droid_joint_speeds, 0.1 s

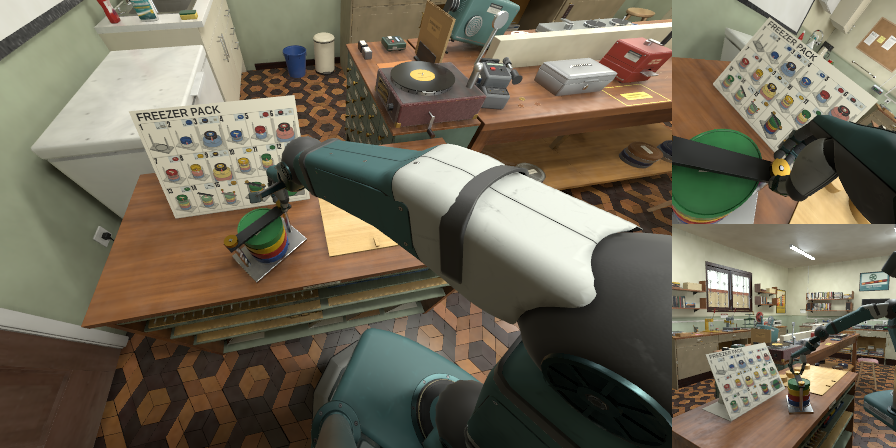R joints -67 10 107 26 15, 257 513 966, -13 9 -99, 58 82 0, 22, tips 11 27 124, 22 63 126, 4 65 125. Torso joints 481. Base. Head 30 56. Camera 1 209 1421, 49 28 -83, 49 -87 0

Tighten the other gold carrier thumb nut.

[-0.01, 0.00, 0.00, 0.00, 0.01, 0.71, -0.003, -0.027, 0.002, 0.003, 0.027, 0.003, -0.001, 0.021, 0.002, 0.000, 0.000, 0.000, 0.00, 0.00, 0.00]
